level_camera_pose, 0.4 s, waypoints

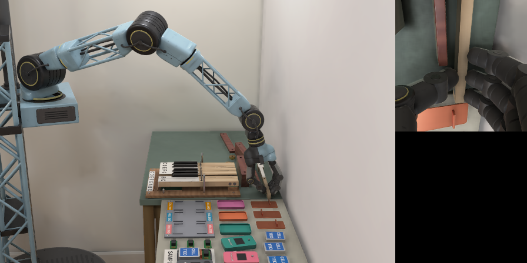R 259 805 1724, 25 97 0, 97 -25 2, 7, tips 0 -15 174, 30 16 177, 0 15 177, -30 15 177. Camera 833, 0 32 95, 100 0 0
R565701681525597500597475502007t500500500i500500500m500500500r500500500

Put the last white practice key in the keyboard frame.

R563701681525597500597475502000t500514494i500492497m500492498r500492497
